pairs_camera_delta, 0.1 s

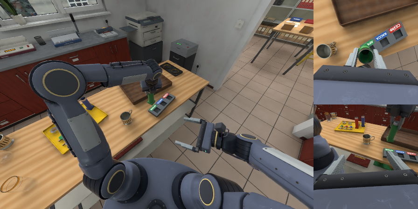R 118 118 475, -82 -11 56, 42 -77 47, 110. L -39 -76 668, -9 34 94, 96 -21 17, 38. Base. Camera 685, 0 -63 -78

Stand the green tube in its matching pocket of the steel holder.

R: rotation rx=+0.1 ry=+0.0 rz=+0.0 | L: position x=+33 y=+22 z=+32 rotation rx=-0.1 ry=+1.4 rz=+1.8 grip=-37 | base forward=+0 left=+0 turn_left=+0.0
